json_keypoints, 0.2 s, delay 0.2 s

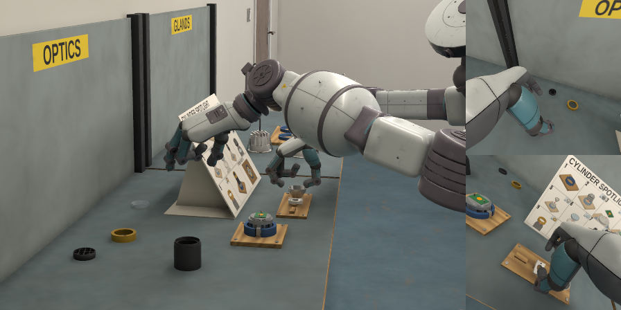R 603 2 62, 1 1 -100, 98 21 1, 30, tips 24 23 134, 24 93 136, 8 54 93. L 721 454 224, 40 -37 -84, -69 -72 -1, 51, tips 21 -10 153, 21 -106 155, 9 -55 92. Base. Camera 148 1928 600, 30 -93 -22, -95 -31 1
{"right": {"points": [602.5, 1.1, 182.1, 579.0, -3.1, 61.8, 628.0, 7.3, 62.3], "thumb": [23.5, 23.3, 134.4], "index": [24.1, 93.1, 136.4], "middle": [8.1, 54.3, 92.9]}, "left": {"points": [672.9, 498.7, 325.0, 696.4, 428.7, 224.1, 745.0, 479.8, 224.6], "thumb": [21.5, -9.6, 152.9], "index": [21.4, -106.4, 154.5], "middle": [8.6, -54.6, 92.5]}, "base": [0.0, 0.0, 0.000]}

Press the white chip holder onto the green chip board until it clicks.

{"right": {"points": [601.5, -8.9, 177.1, 577.4, -13.6, 57.0, 626.5, -3.1, 57.2], "thumb": [23.8, 22.9, 134.6], "index": [24.1, 93.3, 136.4], "middle": [8.0, 54.3, 93.1]}, "left": {"points": [673.4, 499.1, 324.8, 696.8, 429.1, 223.8, 745.4, 480.3, 224.3], "thumb": [21.7, -9.0, 153.2], "index": [21.4, -107.0, 154.6], "middle": [8.6, -54.7, 92.6]}, "base": [0.2, -0.2, 0.000]}
